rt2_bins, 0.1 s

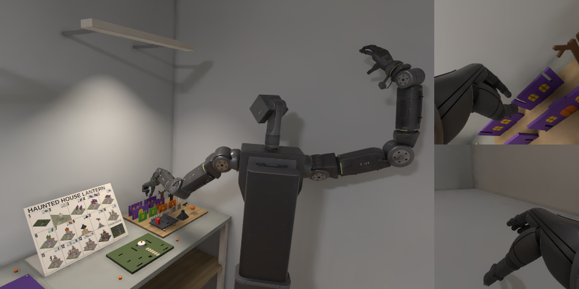R 129 -360 960, 96 28 -6, -8 45 89, 81, tips 13 -10 103, 18 89 104, 3 90 105, -11 90 102, -24 88 86. L 436 709 111, -7 12 -99, -48 -87 -8, 6, tips 13 -26 105, 13 -53 105, 5 -37 63, -8 -34 56, -18 -33 50. Base. Camera -1123 108 818, 97 11 -21, 12 -99 6

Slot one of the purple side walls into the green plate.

0 128 128 128 128 128 128 0 128 128 128 128 128 128 128 128 128 128 128 128 128 128 128 133 128 124 130 129 131 235 128 128 128 128 128 128 128 128 128 128 128 128 128 128 128 128 128 128
